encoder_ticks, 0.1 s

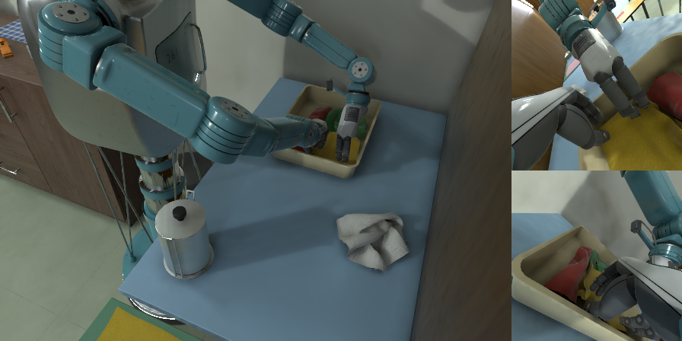R joints 73 11 -113 75 69 -10 6, 458 88 845, 7 21 -97, 32 92 23, 21, tips 15 29 124, 21 65 125, 4 65 125. L joints 62 16 -71 47 100 -60 -81, 540 81 852, 6 -3 -100, 6 100 -3, 21, tips 15 -29 125, 21 -65 125, 4 -65 125. Torso joints 376. Base. Camera 519 -775 1582, -19 69 -70, 97 26 0
2884,2173,764,2898,2835,1936,2119,21,15,29,124,21,65,125,4,65,125,2759,2232,1241,2580,3187,1363,1131,21,15,-29,125,21,-65,125,4,-65,125,376,0,0,2048

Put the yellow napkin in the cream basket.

2900,2184,775,2926,2826,1897,2136,23,15,27,124,21,65,125,4,66,125,2760,2236,1247,2598,3190,1361,1144,22,15,-28,125,21,-66,125,4,-65,126,376,0,0,2048
